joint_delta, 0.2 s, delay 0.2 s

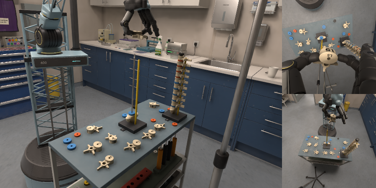R joints -21 24 8 81 3 74 -68, 673 342 490, -4 10 -99, -9 99 11, 45, tips 0 -36 159, 30 103 173, 0 32 161, -30 99 175. Torso joints 571. Camera 1521 -140 557, -79 49 -36, 50 86 6

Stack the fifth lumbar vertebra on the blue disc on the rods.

R554522537487477489261485t500504499i500505496m500492497r500500500
